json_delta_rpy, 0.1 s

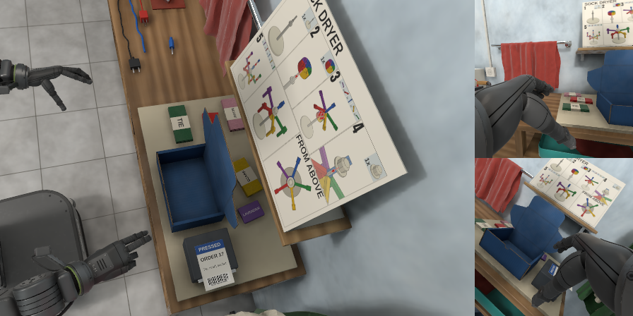R 414 -257 208, 42 23 -88, 89 11 45, 81, tips 13 -11 103, 20 89 104, 5 90 105, -9 34 56, -18 33 50. L 380 190 164, 58 -56 -59, -81 -40 -43, 81, tips 13 10 103, 18 -89 104, 3 -89 105, -11 -90 102, -24 -88 86. Base. Camera 443 -432 1056, 30 33 -90, 92 -34 18

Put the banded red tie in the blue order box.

{"right": {"position": {"x": -0.2, "y": -0.3, "z": -0.1}}, "left": {"position": {"x": 2.4, "y": -13.4, "z": 6.2}, "rotation": {"roll": 4.5, "pitch": 1.2, "yaw": -4.2}}}
